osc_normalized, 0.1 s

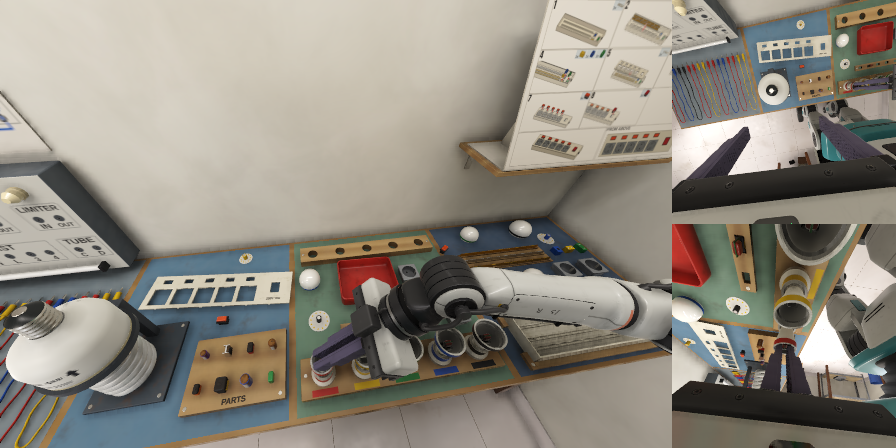R 288 2 100, -3 66 -75, -100 -4 0, 9. L 268 350 450, 0 0 -100, 0 -100 0, 128. Base. Head -6 43. Camera 152 -8 549, 73 -7 -68, -10 -99 0

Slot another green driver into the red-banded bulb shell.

[0.000, 0.000, 0.000, 0.000, 0.000, 0.000, 0.65, 0.000, 0.000, 0.000, 0.000, 0.000, 0.000, -1.00, 0.000, 0.000, 0.000, 0.000, 0.000]
